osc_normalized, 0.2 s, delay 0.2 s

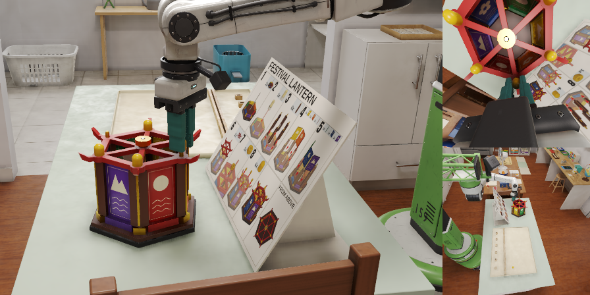R 698 325 180, 0 0 -100, -61 -79 0, 17. Base. Camera 773 1231 557, -15 -91 -39, -99 15 2

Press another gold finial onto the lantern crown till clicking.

[0.001, 0.002, -0.031, 0.000, 0.000, 0.000, 1.00, 0.000, 0.000, 0.000]
